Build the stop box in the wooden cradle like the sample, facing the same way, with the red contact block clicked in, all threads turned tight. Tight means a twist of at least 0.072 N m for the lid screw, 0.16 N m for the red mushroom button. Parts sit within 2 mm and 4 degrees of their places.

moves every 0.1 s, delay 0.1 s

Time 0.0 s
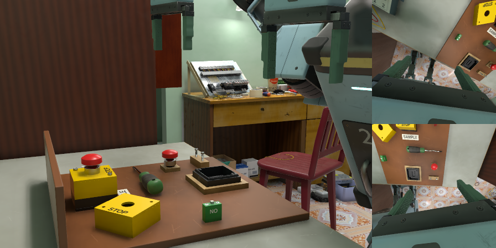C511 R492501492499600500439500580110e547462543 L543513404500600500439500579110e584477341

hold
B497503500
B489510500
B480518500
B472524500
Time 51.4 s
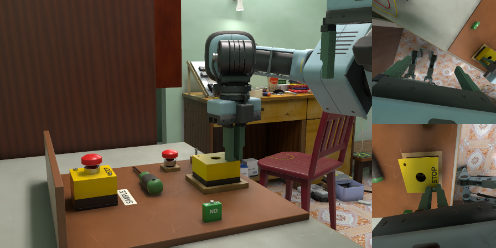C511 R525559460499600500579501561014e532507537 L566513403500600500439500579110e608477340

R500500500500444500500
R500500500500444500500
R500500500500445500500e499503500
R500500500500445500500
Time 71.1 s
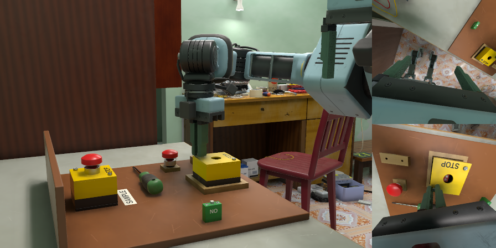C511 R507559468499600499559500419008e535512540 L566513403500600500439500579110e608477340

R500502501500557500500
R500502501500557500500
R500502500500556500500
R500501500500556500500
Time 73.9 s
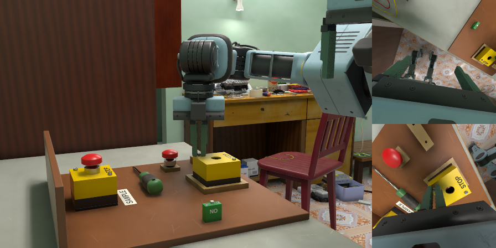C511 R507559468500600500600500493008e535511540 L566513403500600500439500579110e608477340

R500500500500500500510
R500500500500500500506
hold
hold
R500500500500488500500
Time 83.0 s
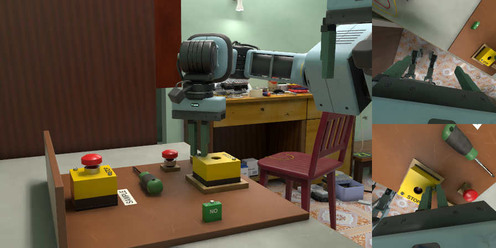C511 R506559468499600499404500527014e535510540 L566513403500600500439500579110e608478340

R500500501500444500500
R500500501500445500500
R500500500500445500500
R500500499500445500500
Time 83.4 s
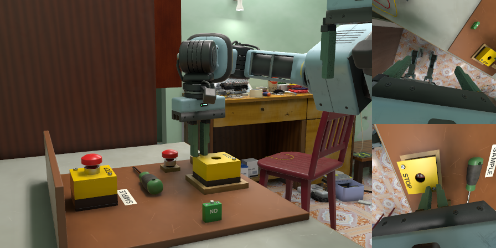C511 R507559468500600499415500447014e535510540 L566513403500600500439500579110e608478340

R500500500500444500500
R500499500500444501500e499504500
R500500500500444501500
R500500500500444500500
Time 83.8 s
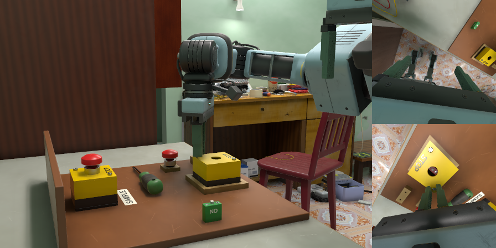C511 R507559468499600500483500401014e535510540 L566513403500600500439501579110e607478340

R500500500500445500500
R500500500500445500500
R500500500500445500500
R500500500500448500500
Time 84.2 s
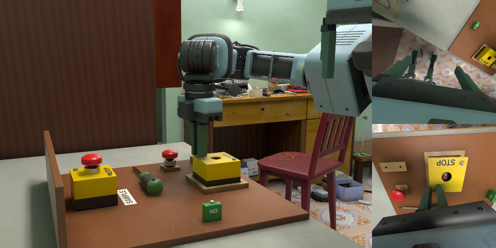C511 R507559468499600500561500421014e535511540 L566513403500600500439500579110e608478340

R500500500500467500500
R500500500500488500500
hold
R500500500500500500486
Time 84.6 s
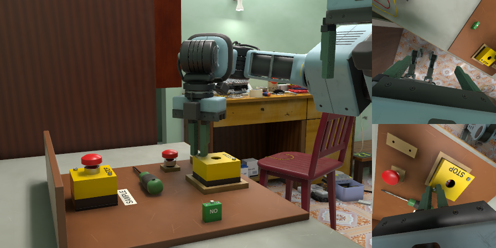C511 R507559468499600500587501452014e535511540 L566513403500600500439500579110e607478340

hold
hold
hold
R500500500500504500500
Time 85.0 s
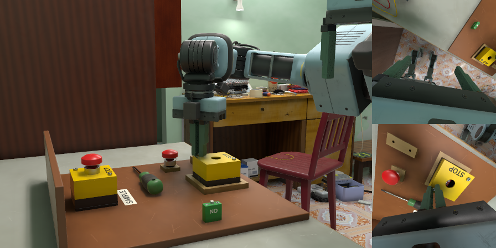C511 R507559468499600500587501452008e535511540 L566513403500600500439500579110e607478340

R500500500500524500500
R500500500500544500500
R500500500500553500500
R500500501500555500500
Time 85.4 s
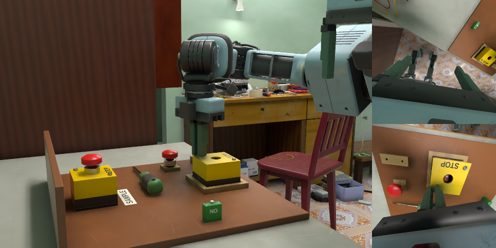C511 R507559468499600500558500419008e535510540 L566513403500600500439500579110e607478340

R500500501500556500500
R499500501500556500500
R500500500500555500500
R500500500500556500500
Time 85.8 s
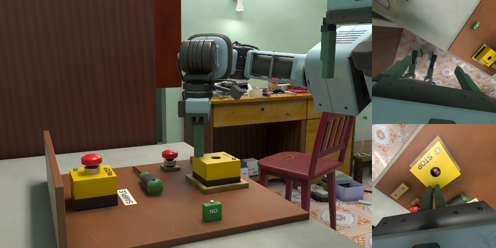C511 R507559468500600499479499402008e535511540 L566513403500600500439500579110e607478340

R500500500500556500500
R500500501500556500500
R500500501500555500500
R500500500500556499500
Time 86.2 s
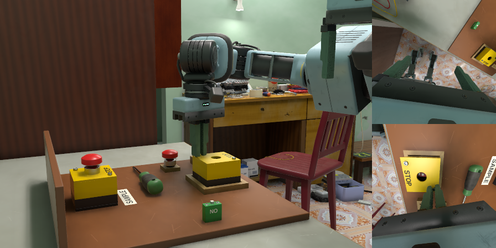C511 R507559468499600499413499450008e535511540 L566513403500600500439500579110e607478340

R500500500501556499500
R500500500501555500500e499502499 Le499500500
R500500500500555500500
R500501501500557500500
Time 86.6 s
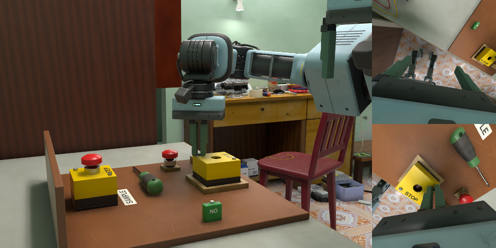C511 R507558468499600500404499529008e535510540 L566513403500600500439500579110e607478340

R500500501500557500500
R500500501500556500500
R500500501500556500500
R500501500500555500500
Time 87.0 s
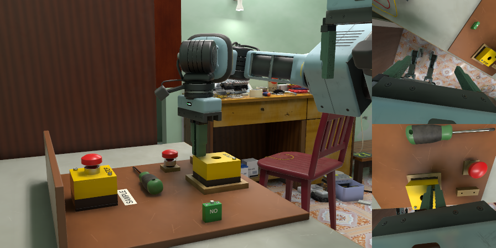C511 R506559468499600499459501591008e535511540 L566513403500600500439500579110e607478340

R500501500500555500500
R500500500500556500500
R500500501500556500500
R500500500500556500500
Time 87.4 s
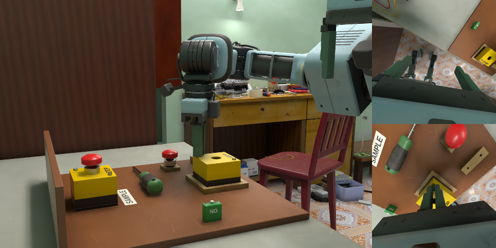C511 R506559468499600499540501592008e535511540 L566513403500600500439500579110e607478340

R500500500500556500500
R500500500500555500500
R500500500500556500500
R500500500500552500510
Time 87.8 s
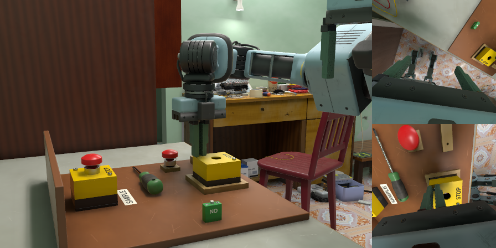C511 R506559468499600500595501532008e535510540 L566513403500600500439500579110e607478340

R500500500500533500506
hold
hold
hold
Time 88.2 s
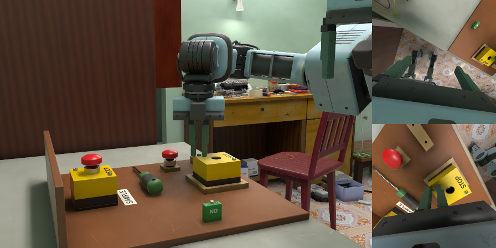C511 R506559468499600500600501493014e535510540 L566513403500600500439500579110e607478340

hold
R500500500500477500500
R500500500500454500500
R500500500500446500500
R500500500500444500500
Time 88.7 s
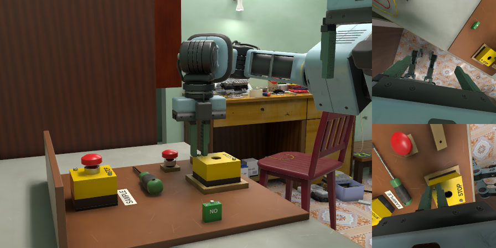C511 R506559468499600500593501536014e535510540 L566513403500600500439500579110e607478340

R500500500500444500500
R500500500500444500500
R500500500500445500500
R500500500500445500500
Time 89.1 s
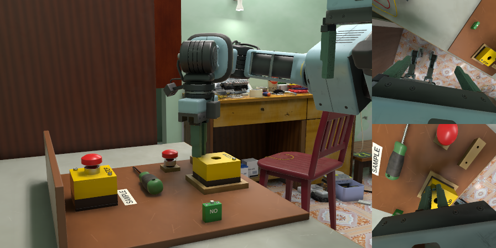C511 R506559468499600500536501593014e535510540 L566513403500600500439500579110e607478340

R500500500500444500500
R500500500500444500500
R500500500500445500500e499504501
R500500500500444500500
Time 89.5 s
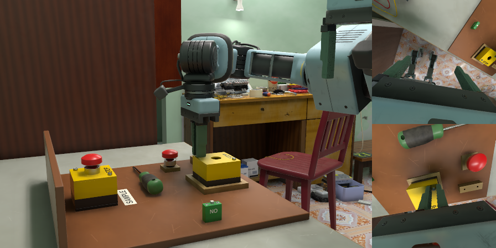C511 R506559468499600499455500589014e535510540 L566513403500600500439500579110e607478340

R500500501500444500500
R500499500500444500500
R500500500500444500500
R500500500500444500500
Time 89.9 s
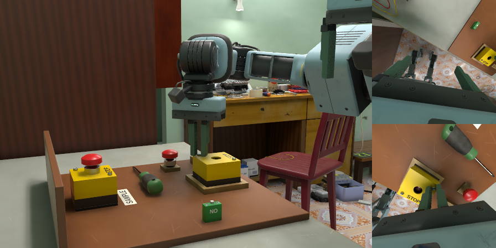C511 R507559468499600499404500526014e535511540 L566513403500600500439500579110e607478340

R500500500500445500500
R500500500500445500500
R500500500500444500500
R500500500500445500500
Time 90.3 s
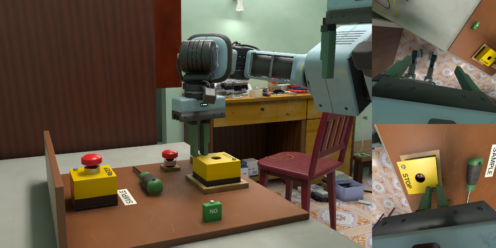C511 R507559468500600500415500447014e535511540 L566513403500600500439500579110e607478340

R500500500500444500500
R500500500500444500500
R500500500499444500500
R500500500499444500500
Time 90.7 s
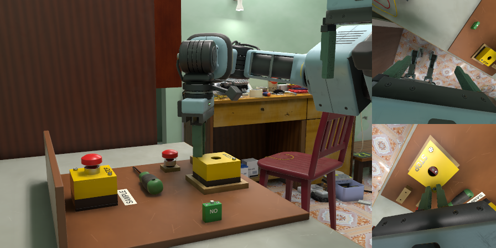C511 R506559468500600500483500402014e535510540 L566513403500600500439500579110e607478340

R500500500500444500500
R500500500500445501500
R500500500500445501500
R500500500500448500500
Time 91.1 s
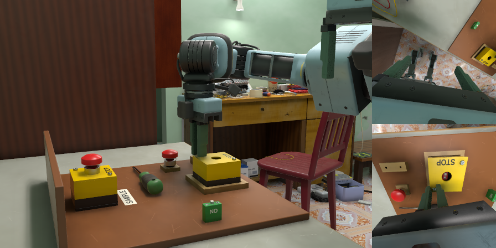C511 R507559468499600500561500421014e535510540 L566513403500600500439500579110e607478340

R500499500500467500500
R500499500500488500500
R500500500
R500500500500500500486
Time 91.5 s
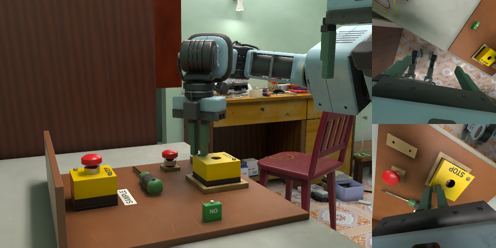C511 R507558468499600500587501451014e535510540 L566513403500600500439500579110e607478340

hold
hold
hold
R500500500500504500500
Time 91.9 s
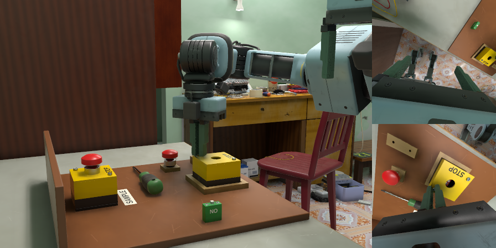C511 R507558468499600500587501451007e535510540 L566513403500600500439500579110e607478340

R500500500500523500500
R500500500500544500500
R499500500500553500500
R499500500500556500500e499503500 Le499500500
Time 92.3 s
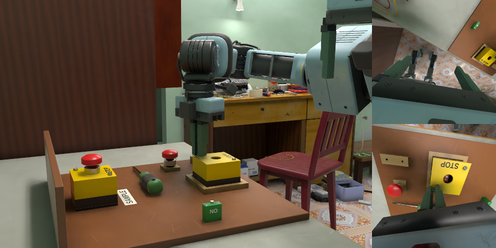C511 R507558468499600500558500419007e535510540 L566513403500600500439500579110e607478340

R500500500500556500500
R500501501500556500500
R500500501500556500500
R500500501501556500500
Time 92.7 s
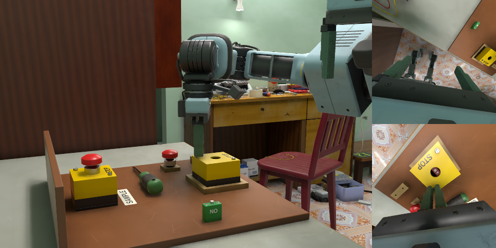C511 R506558468499600499479499402007e535511540 L566513403500600500439500579110e607479340

R500500501501556500500
R500501501500556500500
R500501501500556499500
R501501501500555499500
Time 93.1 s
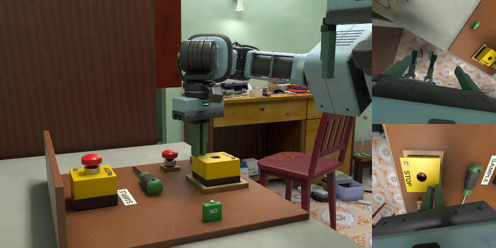C511 R506558468499600499413499451007e535511540 L566513403500600500439500579110e607479340

R501501500501555500500
R500501500501556500500
R500501501500556500500
R500500501500555500500
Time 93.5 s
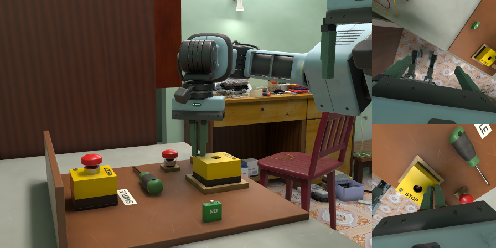C511 R506559468499600500405500532007e535510540 L566513403500600500439500579110e607479340

R500501501500555500500
R501501501500556500500
R501501501500555500500
R501501500500556499500
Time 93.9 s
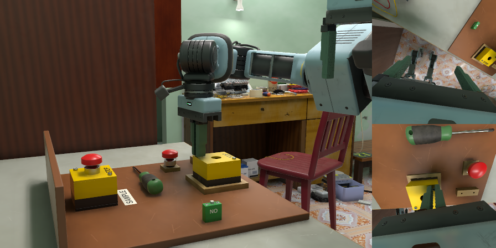C511 R506558468499600499459500591007e535511540 L566513403500600500439500579110e607479340

R501501500500556499500
R501500500500556500500
R501500500500555500500
R501501500500555500500
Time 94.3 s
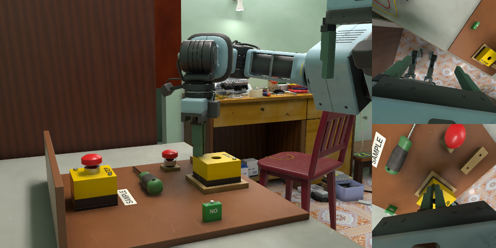C511 R506559468499600500541501591007e535510540 L566513403500600500439500579110e607479340

R500501500499556500500e499504500
R500500500499555500500
R500500500500555500500
R500500500500552500510
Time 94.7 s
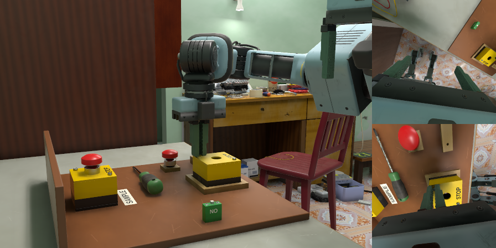C511 R506559468499600500595501532007e535511540 L566513403500600500439500579110e607479340

R500500500500533500507
hold
hold
R500500500500500500500
